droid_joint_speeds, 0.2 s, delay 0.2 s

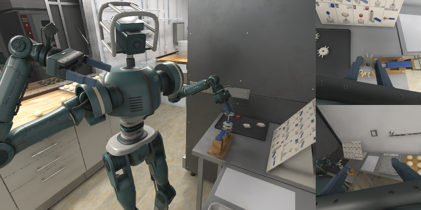R joints 43 78 42 134 -52 87 31, 230 -243 553, 67 64 -37, 67 -74 -8, 110. L joints -39 34 63 131 -110 84 -12, 280 488 180, 60 -2 -80, -2 -100 1, 34. Torso joints 488. Base. Camera 721 -463 677, -68 60 -41, 68 73 -5

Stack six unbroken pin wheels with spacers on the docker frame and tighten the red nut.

[0.00, 0.01, -0.01, 0.00, 0.00, -0.01, 0.00, 0.00, 0.00, -0.03, -0.07, -0.02, -0.05, -0.06, -0.03, 1.00, 0.000, 0.000, 0.000, 0.00]
